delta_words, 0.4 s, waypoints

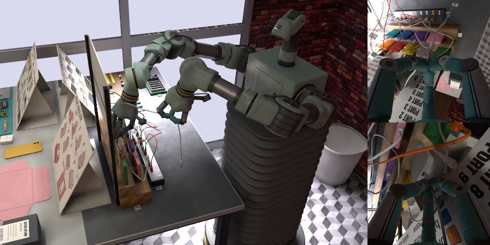R -220 859 1102, -31 95 -9, -90 -32 -29, 0, tips 0 -6 146, 9 5 147, -7 3 147. L -26 729 1032, -30 90 32, 64 44 -63, 0, tips 0 7 134, 7 -4 133, -7 -4 134. Base. Camera 1116, 2 59 81, 100 -3 0

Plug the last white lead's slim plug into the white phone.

R left 2 down 2 away 4 tipaway 0t500507496i488494494m511494493 L near 1 tipaway 0t500494495i492505494m508505493
